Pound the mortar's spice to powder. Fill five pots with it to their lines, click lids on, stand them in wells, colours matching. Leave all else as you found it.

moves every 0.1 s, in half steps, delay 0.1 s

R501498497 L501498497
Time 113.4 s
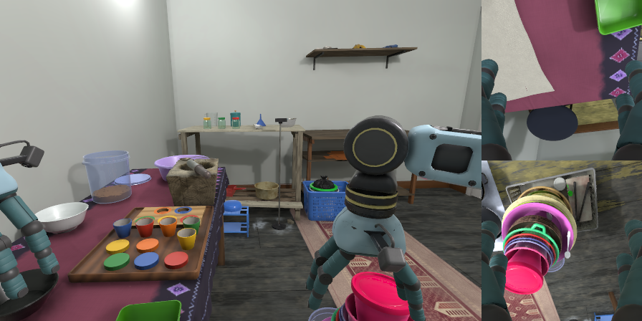C514 R541573324500600500401500517112t519434631i519566631m481566631r481434631e602527279 L427548310500600500599500483112t519566631i519434631m481434631r481566631e410509237

R501496497 L501494497
R501486497e498486501 L501484497e501486502
R501470497e498472501 L501470497e501470502
R501452497e498456501 L501454497e501456502
R501440497e498448501 L501440497e501448504
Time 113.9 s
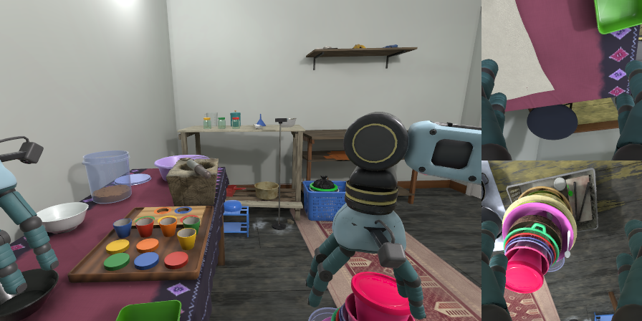C514 R541570324500600500401500517112t519434631i519566631m481566631r481434631e602523279 L427545310500600500599500483112t519566631i519434631m481434631r481566631e410505237

R501436497e498444501 L501436497e501444504
R502436499e498442501 L501436497e501442504
R502440499e498442501 L501440497e501442502
R501440497e498442501 L501440497e501442502
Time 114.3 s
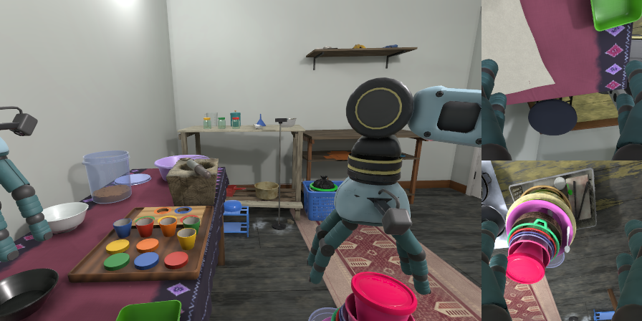C514 R541559324500600500401500517112t519434631i519566631m481566631r481434631e602514279 L427535310500600500599500483112t519566631i519434631m481434631r481566631e410496237

R501444497e498444501 L501442497e501444502
R501444497e498446501 L503444497e501446502
R501448497e498448501 L503446497e501448502
R501448497e498450501 L503448497e501448502
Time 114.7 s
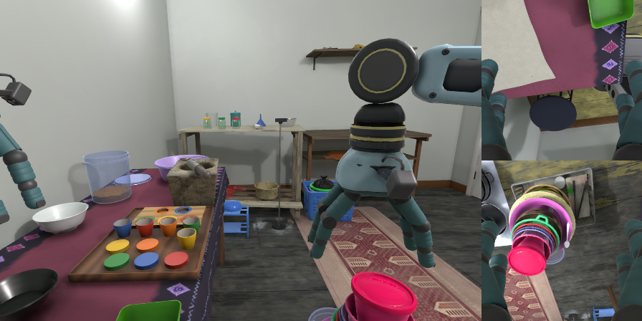C514 R541550324500600500401500517112t519434631i519566631m481566631r481434631e602505279 L427526310500600500599500483112t519566631i519434631m481434631r481566631e410487237

R501448497e498450501 L501448497e499448503
R501446497e500448500 L501446497e499446503
R501452497e501448502 L501452497e498448501
R501464497e501458502 L501462497e498456501
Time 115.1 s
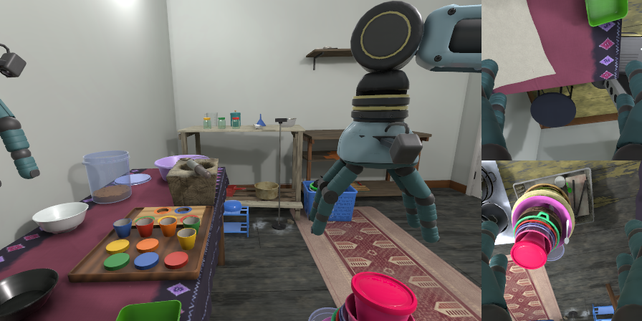C514 R541541324500600500401500517112t519434631i519566631m481566631r481434631e602496279 L427517310500600500599500483112t519566631i519434631m481434631r481566631e410478237

hold
hold
hold
hold
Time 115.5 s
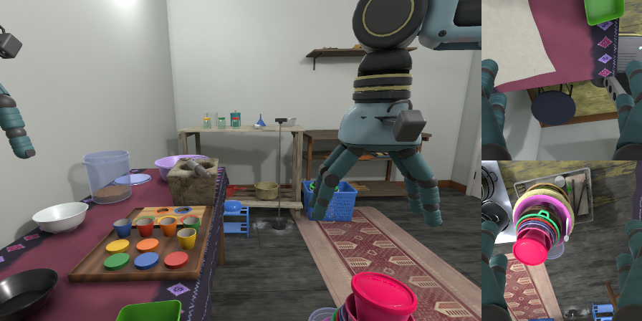C514 R541538324500600500401500517112t519434631i519566631m481566631r481434631e602493279 L427514310500600500599500483112t519566631i519434631m481434631r481566631e410475237

R503496497
R512488492502508499500
R534472481503522495500
R566450462506544492500e552460473
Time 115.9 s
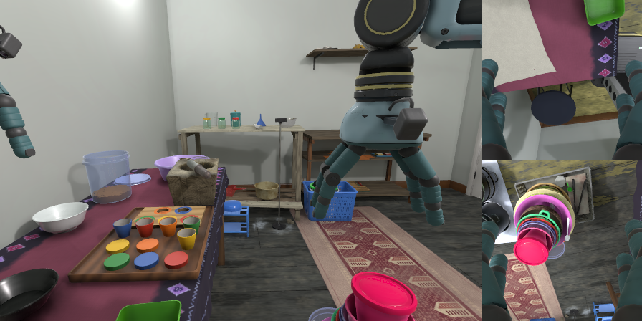C514 R543537324501600500402501521112t519434631i519566631m481566631r481434631e604492279 L426514310500600500599500483112t519566631i519434631m481434631r481566631e410475237

R598428439508568487500e577442452
R623416412512588484500e597430429
R636414387515600481500e605430409
R635422370517606482500e605440397
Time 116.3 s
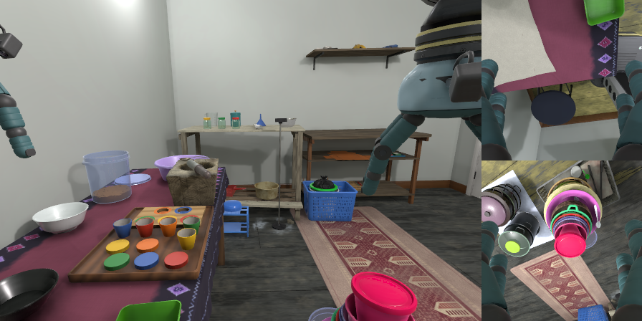C514 R561525312510599505420505560112t519434631i519566631m481566631r481434631e619482268 L427514310500600500599500483112t519566631i519434631m481434631r481566631e410475237

R625438367520602483500e594454394
R604456378518588486500e578470403
R578472403513568489500e555482423
R549486436508544493500
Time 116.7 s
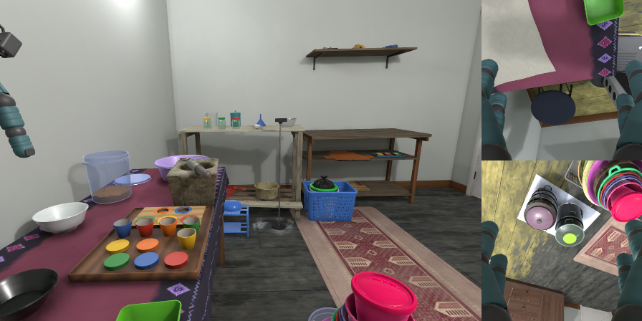C514 R579516292521597509461500592112t519434631i519566631m481566631r481434631e634476252 L427514310500600500599500483112t519566631i519434631m481434631r481566631e409475237

R525494467
hold
hold
hold
